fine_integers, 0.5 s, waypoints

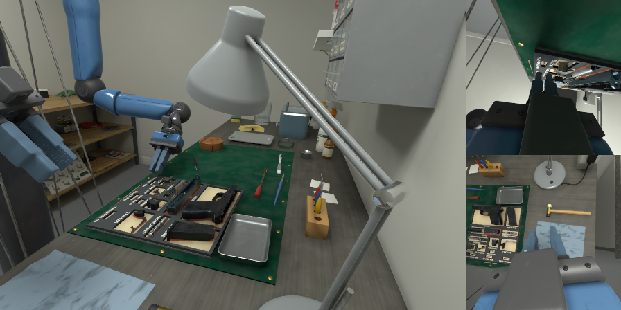R 468 -306 241, 62 15 -77, 24 -97 0, 27. L 357 107 50, -1 -74 -67, 100 0 -1, 9. Base. Camera 765 -539 374, -23 91 -34, 96 26 5
46760,-30582,24115,-28564,-3460,-10369,2748,35656,10650,5046,17231,17322,-7829,910,0,0,0

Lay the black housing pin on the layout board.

46765,-30587,24113,-28564,-3460,-10367,2748,37592,20961,6350,19207,22095,-4032,1310,2,10,1
